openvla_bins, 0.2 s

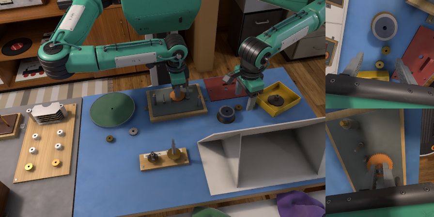R 55 -63 1019, 7 65 76, -13 -75 65, 14. L 289 -33 940, 8 65 76, -31 -71 63, 70. Base. Camera 784, -7 -65 -76

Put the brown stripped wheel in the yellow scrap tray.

128 128 128 128 128 128 0 100 136 123 128 122 121 162 128 128 128
